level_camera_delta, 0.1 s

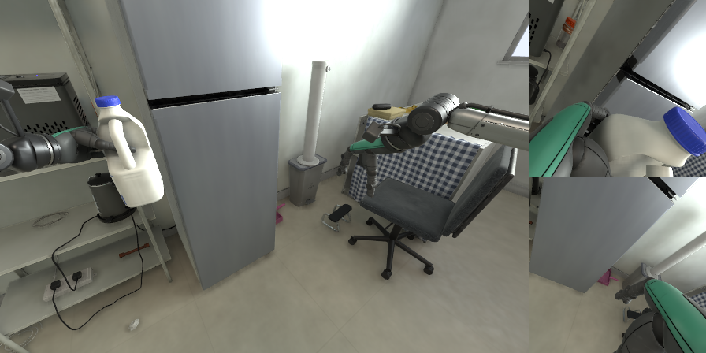R 233 288 442, 0 100 1, -34 -1 94, 91, tips 15 -7 124, 24 98 127, 6 100 125, -10 40 66, -21 39 59. L -333 192 472, 81 29 50, 54 -8 -84, 61, tips 5 -5 123, 21 -80 125, 4 -82 126, -13 -86 121, -27 -89 109. Base. Head 0 24. Camera 703, 0 53 85, 100 0 0

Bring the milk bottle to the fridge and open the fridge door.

R501499499500500500501i500505498r500500500l500500500 L500499499499500500485t510455492i500524495m501517495r500504500l500502501
